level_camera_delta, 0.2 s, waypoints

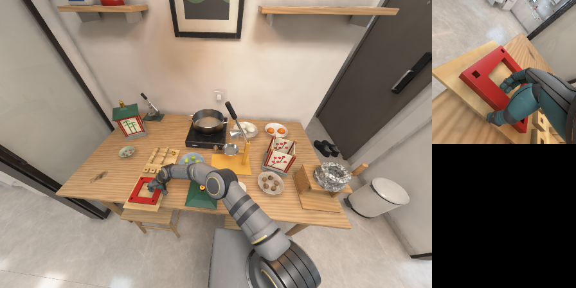R -325 762 376, 0 100 0, -99 0 10, 50, tips 12 8 105, 20 70 105, 5 71 105. Base. Head 6 46. Camera 788, 0 72 70, 100 0 0

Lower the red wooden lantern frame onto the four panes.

R500501500500500500500t500500500i500500500m500500500 B500501500
